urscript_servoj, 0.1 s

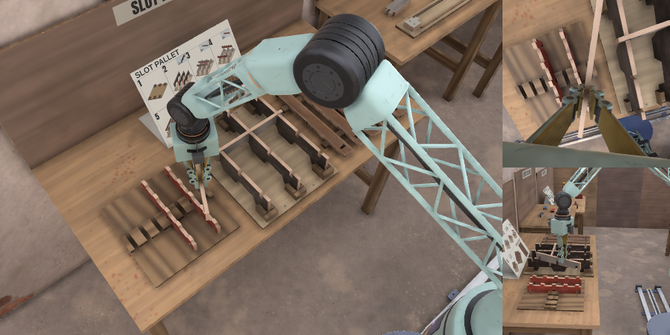R joints -17 51 87 0 42 44, 875 262 968, 1 1 -100, -45 -89 -1, 11. Torso joints 221. Base. Camera 185 649 2171, 43 -37 -83, -64 -76 1
servoj([-0.2989, 0.8867, 1.5185, 0.0058, 0.7258, 0.7612])
rq_move(239)
set_torso([0.221])
set_base([0.000, 0.000, 0.0000])

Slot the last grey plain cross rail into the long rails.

servoj([-0.2590, 0.8669, 1.5448, 0.0088, 0.7306, 0.8849])
rq_move(255)
set_base([0.000, 0.000, -0.0001])
